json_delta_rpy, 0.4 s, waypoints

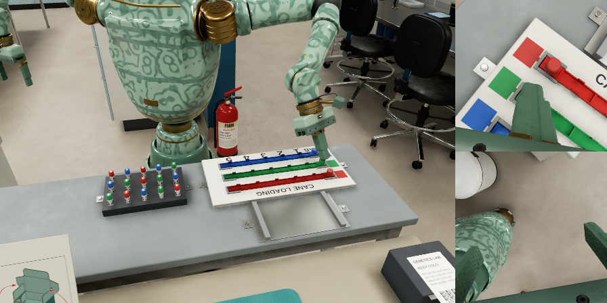R 320 -430 966, 0 0 -100, 0 -100 0, 110. L 257 628 900, 25 45 -86, 87 -50 -1, 0. Base. Camera 1077 692 1457, -75 -32 -57, -39 92 0

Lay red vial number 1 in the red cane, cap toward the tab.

{"right": {"position": {"x": -0.3, "y": -0.9, "z": 0.2}, "rotation": {"roll": 0.1, "pitch": 0.0, "yaw": 0.0}}, "left": {"position": {"x": 19.3, "y": -20.9, "z": 48.8}, "rotation": {"roll": 1.0, "pitch": -0.9, "yaw": -1.5}, "grip": 0.22}, "base": {"forward": -0.1, "left": 0.0, "turn_left": 0.0}}
